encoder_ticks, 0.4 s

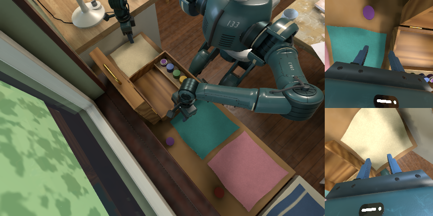R joints 134 70 -126 112 -75 91 -114, 394 -349 156, -1 -1 -100, -48 -87 1, 47. L joints 119 37 -117 105 -78 71 -124, 480 155 125, 17 -1 -99, -11 -99 -1, 58. Torso joints 262. Base. Camera 635 324 829, -14 -33 -93, -77 63 -10
3575,2842,616,3318,1197,3088,754,47,3401,2468,714,3237,1160,2856,632,58,262,0,0,2048

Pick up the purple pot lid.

3575,2842,616,3318,1198,3088,754,47,3331,2462,682,3093,1143,2822,569,58,263,0,0,2048
